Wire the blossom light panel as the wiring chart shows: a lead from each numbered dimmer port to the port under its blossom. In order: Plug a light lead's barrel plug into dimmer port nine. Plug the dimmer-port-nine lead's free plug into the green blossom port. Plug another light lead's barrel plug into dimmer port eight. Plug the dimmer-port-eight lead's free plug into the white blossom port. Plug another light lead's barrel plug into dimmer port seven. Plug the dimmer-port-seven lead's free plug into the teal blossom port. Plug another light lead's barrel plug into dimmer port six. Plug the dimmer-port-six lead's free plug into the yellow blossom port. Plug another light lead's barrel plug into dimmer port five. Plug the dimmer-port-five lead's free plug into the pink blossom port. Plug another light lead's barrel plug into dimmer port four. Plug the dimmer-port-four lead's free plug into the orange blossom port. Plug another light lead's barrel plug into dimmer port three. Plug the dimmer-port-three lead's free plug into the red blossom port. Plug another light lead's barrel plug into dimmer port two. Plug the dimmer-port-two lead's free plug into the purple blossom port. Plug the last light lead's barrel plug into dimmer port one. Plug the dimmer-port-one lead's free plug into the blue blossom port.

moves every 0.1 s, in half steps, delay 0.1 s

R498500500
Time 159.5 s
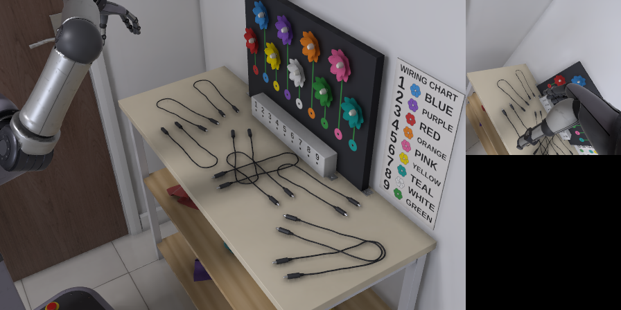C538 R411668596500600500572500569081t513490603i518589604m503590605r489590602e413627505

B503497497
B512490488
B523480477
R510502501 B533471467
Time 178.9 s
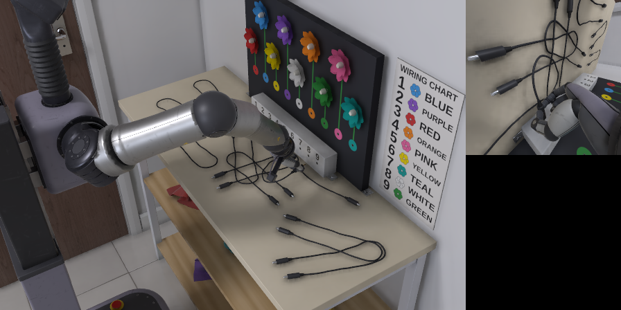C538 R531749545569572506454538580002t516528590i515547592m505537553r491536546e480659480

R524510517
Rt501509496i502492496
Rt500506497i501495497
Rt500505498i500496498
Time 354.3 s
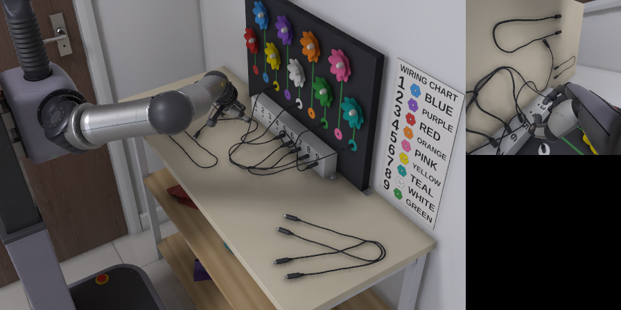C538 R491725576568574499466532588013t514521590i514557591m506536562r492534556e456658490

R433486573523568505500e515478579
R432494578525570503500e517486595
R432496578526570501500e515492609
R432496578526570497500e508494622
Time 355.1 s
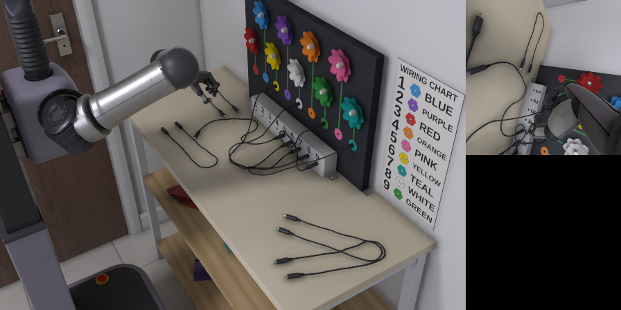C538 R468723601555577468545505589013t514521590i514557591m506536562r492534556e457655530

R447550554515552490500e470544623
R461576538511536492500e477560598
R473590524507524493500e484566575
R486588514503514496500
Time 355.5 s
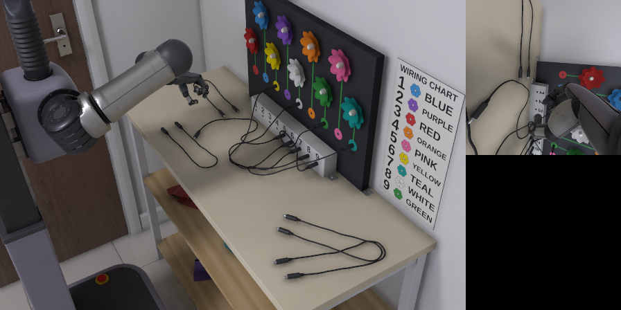C538 R460734609549577460566496575013t514521590i514557591m506536562r492534556e452663549

R493578507
R496560503
R498544500
R498524498
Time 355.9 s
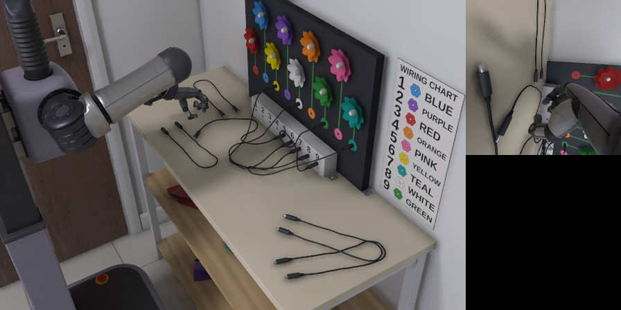C538 R460746609549577459569495573013t514521590i514557591m506536562r492534556e451670554

hold
R498502500
hold
hold
hold
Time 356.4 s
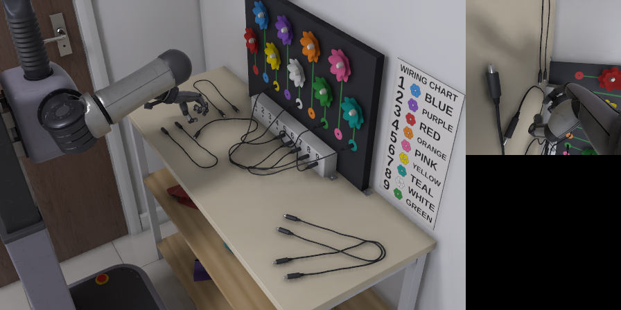C538 R459748609549577459568495573013t514521590i514557591m506536562r492534556e451671554

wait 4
R500488500
R500476500
R500458500e504482487
R498446500
R498438498
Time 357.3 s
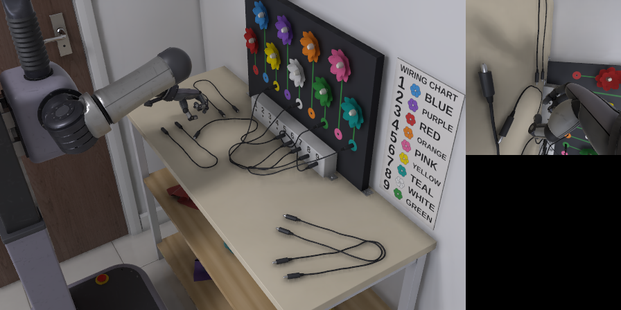C538 R460743610549577459568495573013t514521590i514557591m506536562r492534556e452668553

R498438500
R498450500
R498464500
R500480500
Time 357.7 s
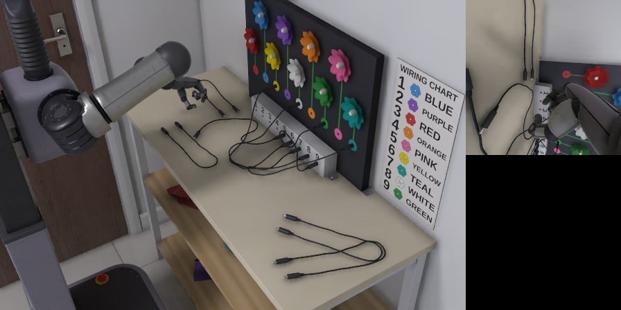C538 R460734610549577459568495573013t514521590i514557591m506536562r492534556e451663550

hold
hold
R498498500
hold
B500501500
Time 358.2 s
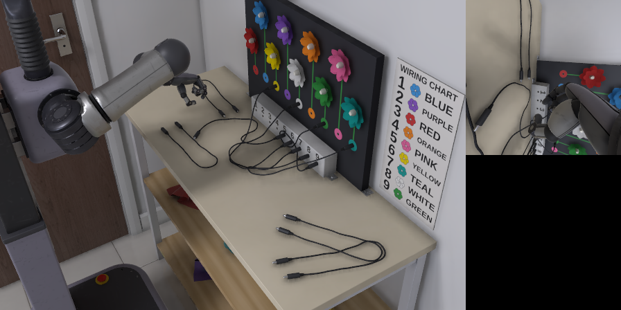C538 R460732609549577459568495573013t514521590i514557591m506536562r492534556e451662550

B500510500
B500525500
R495500505500500500500 B500540501
R493500509 B500548501
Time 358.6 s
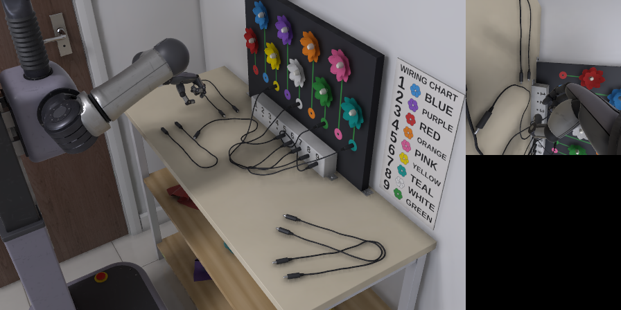C538 R457732614549577460568495573013t514521590i514557591m506536562r492534556e447662558

B500548501
B500540501
B500526501
hold
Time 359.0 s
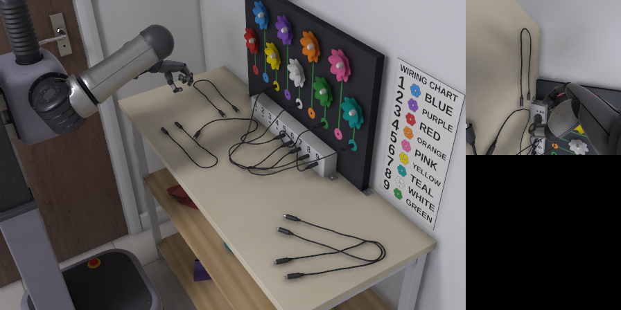C538 R446732633549577459568495573013t514521590i514557591m506536562r492534556e438662573

hold
hold
hold
hold
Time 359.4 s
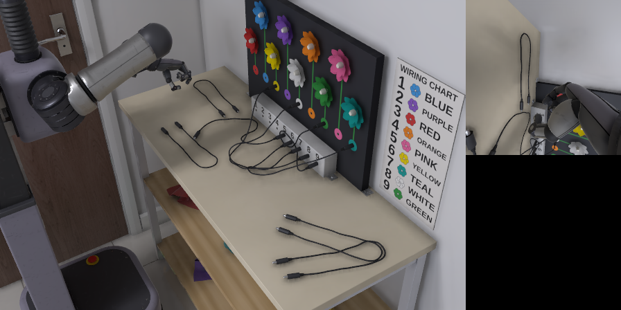C538 R447732632549578460568495573013t514521590i514557591m506536562r492534556e438662573

hold
hold
hold
R501500494500506500500
